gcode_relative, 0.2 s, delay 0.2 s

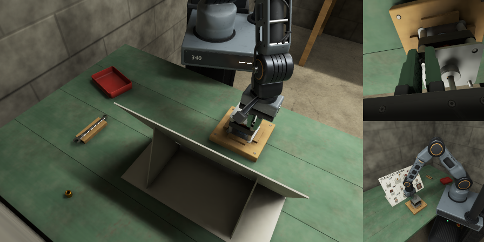R 442 151 912, 0 0 -100, -42 -91 0, 9. Base. Camera 967 16 1465, -66 -10 -74, -16 99 1

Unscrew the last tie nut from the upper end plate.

G91 G1 X0.0 Y0.0 Z0.0 A0.0 B0.0 C-0.3 S23.9
